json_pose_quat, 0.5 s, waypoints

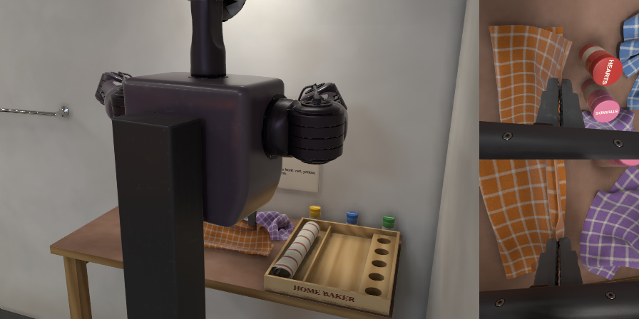R 459 130 77, 12 2 -99, 98 18 12, 2. L 436 265 95, 12 2 -99, 98 17 12, 2. Base. Camera -709 -536 672, 82 50 -28, 52 -85 0
{"right": {"position": [0.459, 0.130, 0.077], "rotation": [0.040, 0.640, 0.766, 0.044], "gripper": 0.002}, "left": {"position": [0.436, 0.265, 0.095], "rotation": [0.038, 0.642, 0.765, 0.048], "gripper": 0.002}, "base": [0.000, 0.000, 0.000]}

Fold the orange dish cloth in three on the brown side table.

{"right": {"position": [0.477, 0.133, 0.059], "rotation": [0.047, 0.640, 0.765, 0.052], "gripper": 0.003}, "left": {"position": [0.455, 0.268, 0.077], "rotation": [0.042, 0.641, 0.764, 0.053], "gripper": 0.003}}
